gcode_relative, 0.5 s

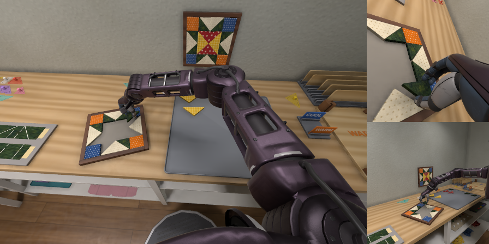R 584 74 56, 0 0 -100, 77 64 0, 29, tips 13 18 105, 20 60 105, 5 61 105, -8 35 51, -18 34 46. Base. Head -17 52. Camera 124 -23 520, 59 -18 -78, -29 -96 0

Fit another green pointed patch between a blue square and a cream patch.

G91 G1 X2.0 Y6.6 Z-9.4 A0.0 B0.1 C1.1 S14.0
